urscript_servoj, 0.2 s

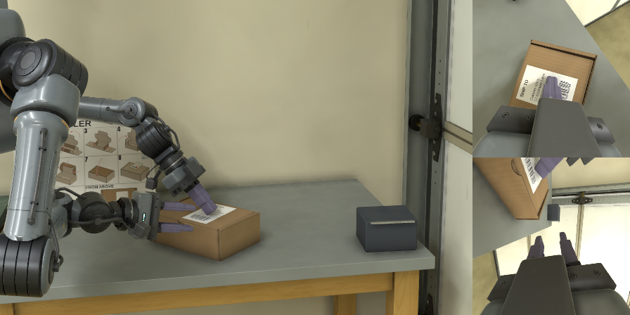R joints -37 21 -37 135 69 -8 -102, 328 -295 946, 86 -45 -23, 25 0 97, 34. L joints 65 0 -86 78 -45 -25 61, 481 -230 912, 25 -57 -78, -97 -12 -22, 0. Torso joints 447. Base. Camera -778 -1293 1471, 76 59 -26, 61 -79 -3
servoj([-0.6466, 0.3684, -0.6374, 2.3500, 1.2108, -0.1332, -1.7872]) # right
rq_move(163) # right
servoj([1.1425, 0.0014, -1.5086, 1.3534, -0.7925, -0.4335, 1.0604]) # left
rq_move(255) # left
set_torso([0.447])
set_base([0.000, 0.000, 0.0000])

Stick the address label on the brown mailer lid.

servoj([-0.6454, 0.3650, -0.6401, 2.3496, 1.2108, -0.1307, -1.7906]) # right
rq_move(101) # right
servoj([1.1497, -0.0041, -1.5021, 1.3477, -0.8162, -0.4335, 1.0696]) # left
set_base([0.000, 0.000, 0.0001])
